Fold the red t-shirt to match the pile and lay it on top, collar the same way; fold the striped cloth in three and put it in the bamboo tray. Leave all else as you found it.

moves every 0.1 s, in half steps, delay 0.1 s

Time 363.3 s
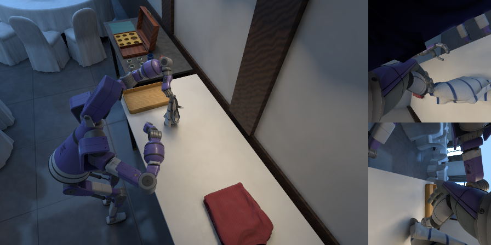C548 R466812509534569565411500546044t515517624i521576625m504576625r487577621e469786396 L493771550548585481542496591000t514458625i522450625m509447626r487453621e419760574

R513502487504486499500 L489500489497518494500
R513504487504488499500e494504491 L490498490496516493500
R513504487504488499500e494506491 L490498490496516493500
R513502487506488497500e494506491 L490500487497518494500
R511502489506488497500 L490500487497518494500
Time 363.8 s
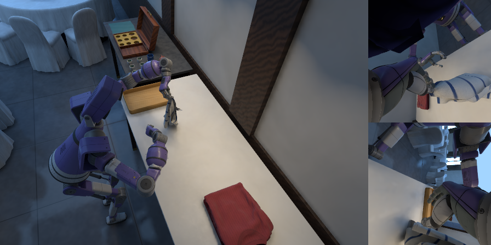C548 R469813505526565572406500535044t515517624i521576625m504576625r487577621e468788394 L490771547550582471556495583000t514458625i522450625m509446626r487453621e419762574

R511502489504488499500 L490500487497516494500
R510504490504488499500 L490500490497514494500
R510504493506488500500 L490500490497514494500
R510502493506488500500 L492500489499514496500
R509502492504490499500 L492500489499514496500
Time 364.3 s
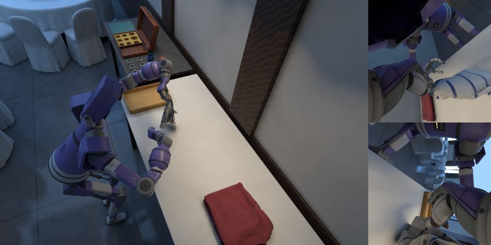C548 R472813503518561578403499523044t515517624i521576625m504576625r487577621e467791393 L487771543549578462567494574000t514458624i522450625m509446626r487453621e420763574

R509502492503490497500 L492500489497514497500
R509502494503490497500 L492500491496512496500
R508502497503492500500 L493500493499512496500
R508504497503494500500 L493500493499512496500
R507504496503494500500 L494500491497508497500
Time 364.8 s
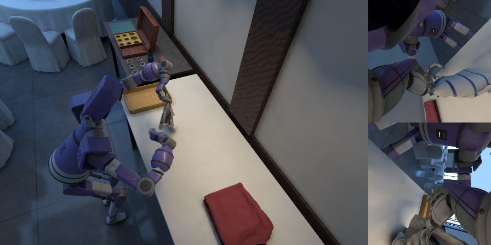C548 R474814501511558581401500514044t515517624i521576625m504576625r487577621e467792394 L485771540547575454576492565000t514457624i522450625m509446626r487453621e420765574

R504500496501496499500 L497500494499504499500
hold
R500500500
hold
hold
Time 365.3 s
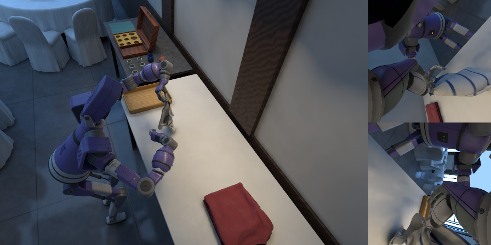C548 R475814501511557581401500513044t515517624i521576625m504576625r487577621e467793395 L485771540547575453576492564000t514457624i522450625m509446626r487453621e420765574

hold
hold
hold
hold
hold
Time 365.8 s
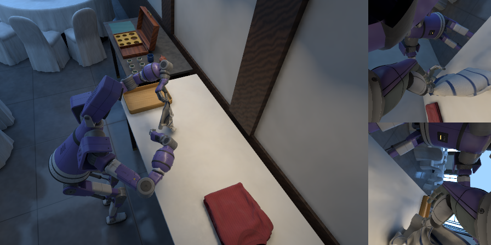C548 R475814501511557581401500513044t515517624i521576625m504576625r487577621e467793395 L485771540547575453576492564000t514457624i522450625m509446626r487453621e420765574

hold
hold
hold
hold
hold
hold
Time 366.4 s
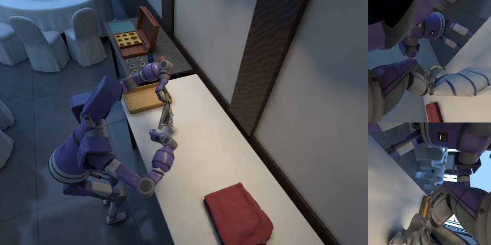C548 R475814501511557581401500513044t515517624i521576625m504576625r487577621e467793395 L485771540547575453576492564000t514457624i522450625m509446626r487453621e420765574

R499500501i500501500
R494500506500504500500t500494500i500506500m500506500r500506500
R489500511500508500500t500492500i500509500m500508500r500508500
R484502513500512500500i500507500
R483504514503512500500t500496500
R483504517503514500500
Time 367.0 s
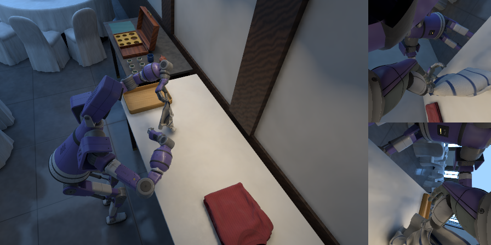C548 R472814504517557581402500521059t515510624i521584625m504584625r487585621e466793394 L485771540547575453576492564000t514457624i522450625m509446626r487453621e420765574

R482506518501516499500e499492493
R482506518501516499500
R479506518503516500500
R477508520503516500500
R479508521504518499500
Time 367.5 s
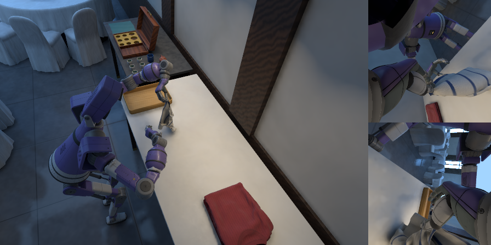C548 R467816509530555578407500536060t515509624i521584625m504584625r487585621e466792393 L485771540547575453576492564000t514457624i522450625m509446626r487453621e420765574

R480510523504518499500
R482510521503516500500
R486512523501516499500
R491514528501516499500
R500516534503516500500
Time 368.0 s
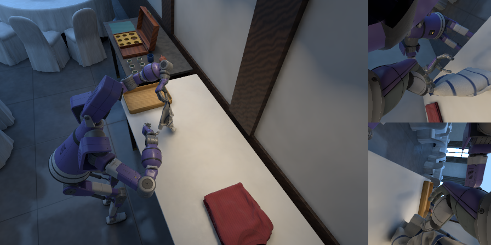C548 R463819516543553573414500551060t515509624i521584625m504584625r487585621e468792397 L485771540547575453576492564000t514457624i522450625m509446626r487453621e420765574

R508516537503516500500
R514516540501514499500
R517516537503514497500
R515516535503512497500
R514514531501510499500
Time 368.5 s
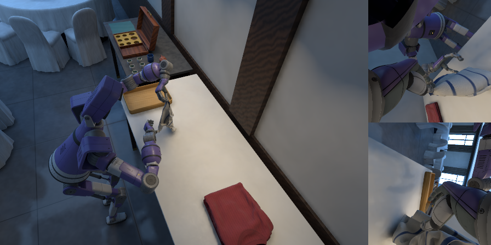C548 R467823526553551568421500562060t515509624i521584625m504584625r487585621e470801407 L485771540547575453576492564000t514457624i522450625m509446626r487453621e420765574

R508508517
R504504504500502500500
hold
hold
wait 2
R504502504
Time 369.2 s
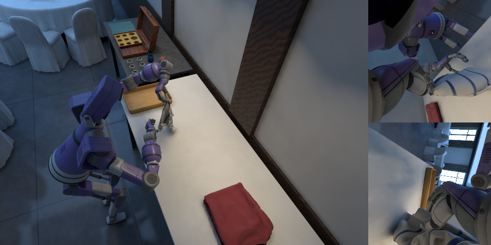C548 R469825528555550567423500564060t515509624i521584625m504584625r487585621e470803409 L485771540547575453576492564000t514457624i522450625m509446626r487453621e420765574

R508506509
R511510511
R513512513
R513510513501500499500
R514510514
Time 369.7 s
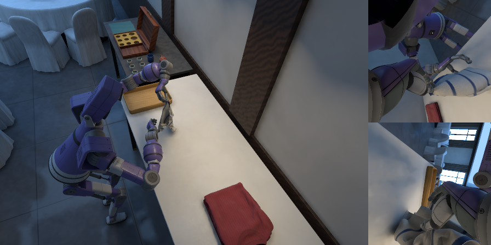C548 R472827531555550567423500564060t515509624i521584625m504584625r487585621e470803411 L485771540547575453576492564000t514457624i522450625m509446626r487453621e420765574

R514510511
R510508510
R506504506
hold
hold
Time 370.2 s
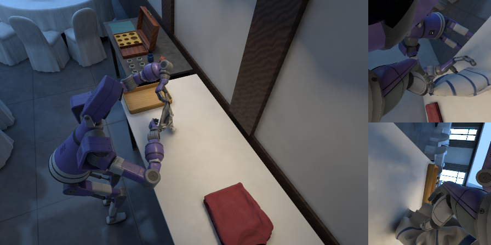C548 R474829533555550567423500564060t515509624i521584625m504584625r487585621e471804413 L485771540547575453576492564000t514457624i522450625m509446626r487453621e420765574

hold
hold
hold
R499502499
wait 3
Rt500506500i500495500m500495500r500495500
hold
Ri500495500m500495500r500495500
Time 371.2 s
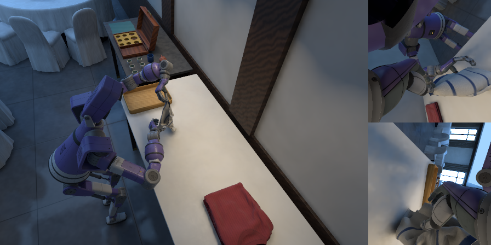C548 R474829533555550567423500564053t515513624i521581625m504581625r487581621e471804413 L485771540547575453576492564000t514457624i522450625m509446626r487453621e420765574

Rt500504500i500495500m500495500r500495500
Rt500504500i500495500m500495500r500495500
Ri500495500m500495500r500495500
Rt500504500i500495500m500495500r500495500
Rt500504500i500495500m500495500r500495500
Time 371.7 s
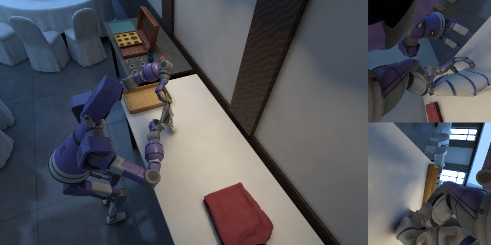C548 R474829533555550567423500564040t515518625i521574625m504574625r487574621e471804413 L485771540547575453576492564000t514457624i522450625m509446626r487453621e420765574

Rt500504500i500495500m500495500r500495500
Rt500504500i500495500m500495500r500495500
Rt500505500i500495500m500495500r500495500
Rt500505500i500495500m500495500r500495500
Rt500505500i500495500m500495500r500495500
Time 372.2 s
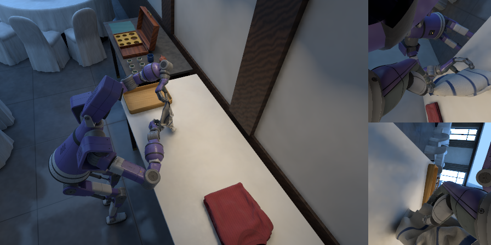C548 R474829533555550567423500564026t515525625i521566626m504566625r487567621e471804413 L485771540547575453576492564000t514457624i522450625m509446626r487453621e420765574

Rt500505500i500494500m500495500r500495500
Rt500505500i500494500m500495500r500495500
Rt500505500i500494500m500495500r500495500
Rt500505500i500494500m500495500r500495500
Rt500505500i500494500m500495500r500495500
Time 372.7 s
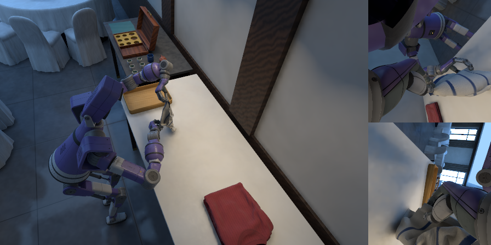C548 R474829533555550567423500564011t515532625i521557626m504558625r487559622e471804413 L485771540547575453576492564000t514457624i522450625m509446626r487453621e420765574

Rt500505500i500494500m500495500r500495500
Rt500505500i500494500m500495500r500495500
Rt499506500i500493499m500494500r500495500
Rt499506500m500494500r500495500
Rt500508499m500494499r500495500
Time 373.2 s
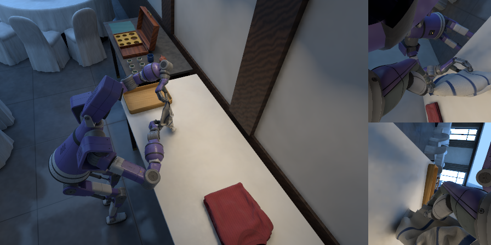C548 R474829533555550567423500564001t515536626i521551626m504552627r487551622e471804413 L485771540547575453576492564000t514457624i522450625m509446626r487453621e420765574

Rt501513496i499492497m501496498r500495500
Rt503529488i498482493m501491495
Rt505542477i497474487m502487492
Rt506545474i497472485m501485491
hold
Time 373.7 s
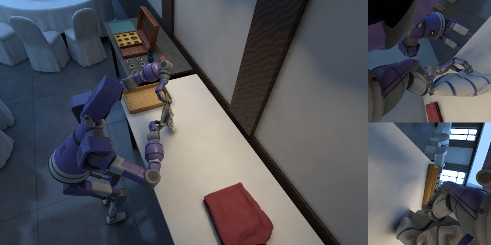C548 R474829533555550567423500564000t515538625i522550626m501551626r487547622e471804413 L485771540547575453576492564000t514457624i522450625m509446626r487453621e420765574

Rm504486492
hold
hold
hold
hold
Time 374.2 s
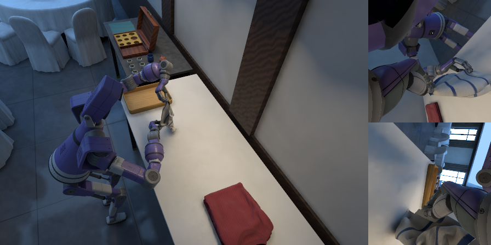C548 R474829533555550567423500564000t516539625i521551626m503550626r487547622e471804413 L485771540547575453576492564000t514457624i522450625m509446626r487453621e420765574

hold
hold
hold
hold
hold
hold
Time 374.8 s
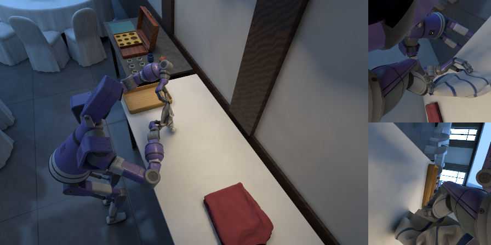C548 R474829533555550567423500564000t516539625i521551626m503550626r487547622e471804413 L485771540547575453576492564000t514457624i522450625m509446626r487453621e420765574

R497496497497502503500 L501500501500496500500
R493492496494504506500 L506498503501492501500
R489488497494506506500 L507498504501490501500
R487488496494506506500 L507498504501490501500
R487488496493506507500 L506498506500488500500
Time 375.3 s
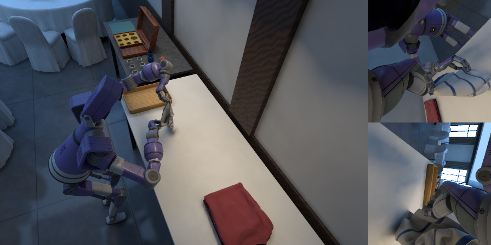C548 R472827532556555563425500567000t516539625i521551626m503550626r487547622e471804414 L486770541549576457572493569000t514457624i522450625m509446626r487453621e420765574

R489486497491506508500 L507496504500488500500
R487484499490506507500 L508498506501488501500
R486482497491506506500 L508496506501486501500
R486482497491506508500 L507496507501484501500
R486480497491506508500 L507496507500484500500
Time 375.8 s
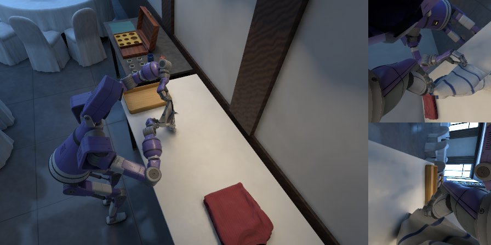C548 R468823531555564554430500571000t516539625i521551626m503548625r487547622e472802417 L488770543554577465562493578000t514457624i522450625m509446626r487453621e418765576

R484478499490506510500 L508496506499486501500e489492508
R484476499490508510500 L510496507500484503500e494490506
R484474499490508510500 L510494507500482503500
R484474499491508511500 L510496507500482503500
R484470501491508511500 L510494507501484504500
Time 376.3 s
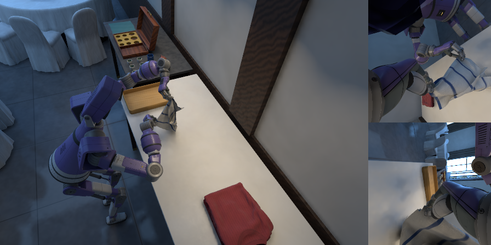C548 R464816530552573545435500576000t516539625i521551626m503547624r487547622e475797423 L491768545557578473549494587000t514457624i522450625m509446626r487453621e416764577

R484468501490506513500e511468523 L510494507501484504500
R484466501490506513500 L511492509501482504500
R484464501490508513500 L510490510501482504500
R483460503490508513500 L510490507500482506500
R484460501490508513500 L510490507500480506500
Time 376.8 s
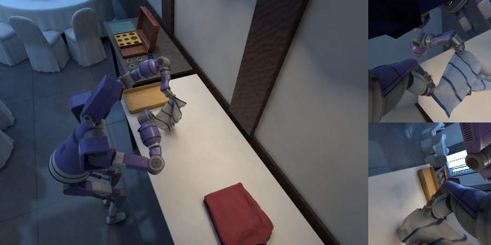C548 R459807530545582534440500580000t516540625i521551626m503547624r487547622e477789430 L494766547557581483535495594000t514457624i522450625m509446627r487453621e416761577

R486458503490508513500 L511490509501480504500
R486458506490508513500 L510490510501482504500
R486458506490508513500 L508490509500482506500
R487456507491508514500 L508490509500482506500
R487454507491506514500 L508490509500482506500
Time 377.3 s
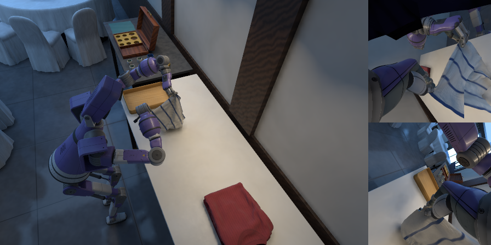C548 R455796531536590523447500585000t516540625i521551626m503546624r487547622e478779438 L496764550554584494518496598000t514457624i522450625m509446627r487453621e416758576

R487454507491506514500 L508490509499482507500
R486452508491508514500 L507490510499482507500
R487452510493508513500 L507492510500482506500
R490454510493506513500 L507490510499482504500
R490456510493506513500 L506490509497484506500
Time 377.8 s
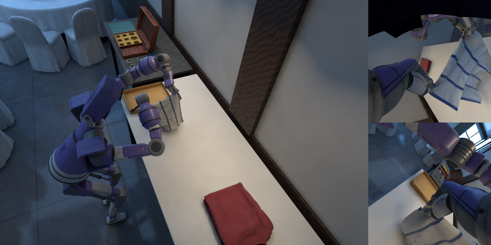C548 R451783533526596514452500588000t516540625i521551626m503546624r487547622e477770446 L498761553550587502501497600000t514457624i522450625m509446627r487453621e417755575

R491456511493506513500 L506492509499484507500
R493458510494506511500 L507492510500484506500
R493458510496504510500 L506490511499484504500e497484497
R493458510497504508500e490466516 L504488510499484504500e497482497
R493460510496504507500 L503488511499484504500
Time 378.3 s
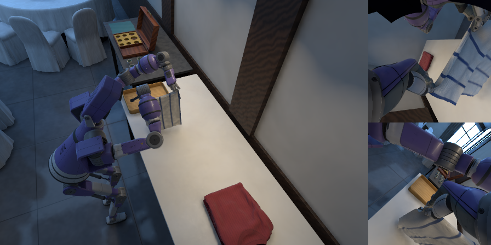C548 R449771535516598508456500590000t516540625i521551626m503547624r487547622e475762452 L499759556544590507486498599000t514457624i522450625m509446627r487453621e417752573

R494460508496504507500 L504488510499484504500
R494464508497504508500 L503490511499484504500
R494464508499504507500 L503488511499486504500
R494466508497504506500 L501488510499488501500
R494468508497504506500 L501488510499488501500
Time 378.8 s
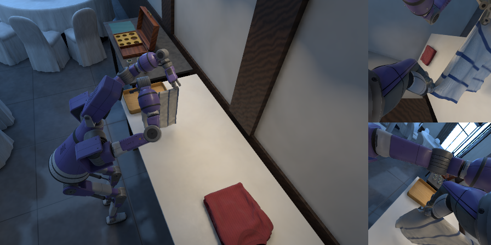C548 R447760538509600503460500592000t516540625i521551626m503547624r487547622e472755457 L499755559539591512472500596000t514457624i522450625m509445627r487453621e417749572

R494468508497502506500 L501488510499488501500
R496470507497502506500 L501488510500488503500
R494472506497504506500 L501490510500488503500
R494474506497504506500 L503492508499490501500
R496484504 L503496506
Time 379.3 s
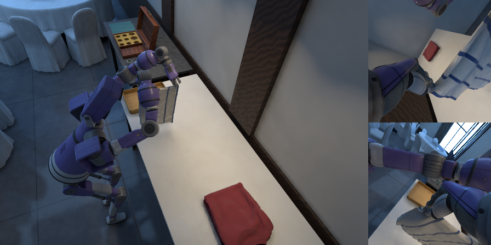C548 R446753540503600501462501593000t516540625i521551626m503547624r487547622e469749461 L499752561535593514463500593000t514458624i522450625m509445627r487453621e416746571

L501500504500498500500
hold
hold
hold
hold
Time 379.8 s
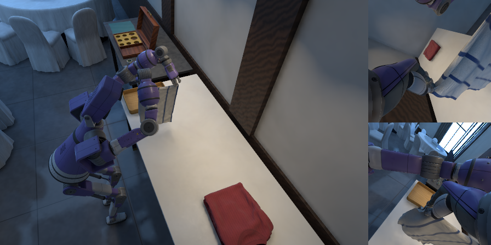C548 R446752540503600500462501593000t516540625i521551626m503547624r487547622e468749462 L499752562534593514462500593000t514458624i522450625m509445627r487453621e416746571

hold
hold
hold
hold
hold
